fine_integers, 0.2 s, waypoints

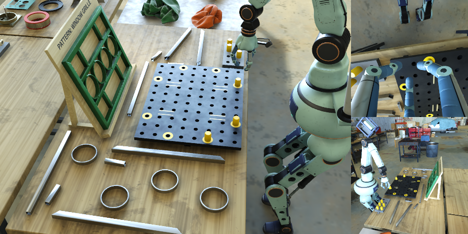R 279 -103 108, 1 3 -100, 63 77 3, 38, tips 0 -27 147, 24 14 147, -23 14 146. Base. Camera 378 1374 1098, 10 -74 -67, -99 -13 -1
27898,-10343,10789,-10544,-29584,-423,3779,0,-2650,14679,2356,1356,14667,-2334,1356,14647,0,0,0

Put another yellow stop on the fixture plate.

26257,-15888,11027,-10933,-29443,-185,3789,0,-2706,14632,2337,1320,14589,-2360,1385,14611,-2,2,0
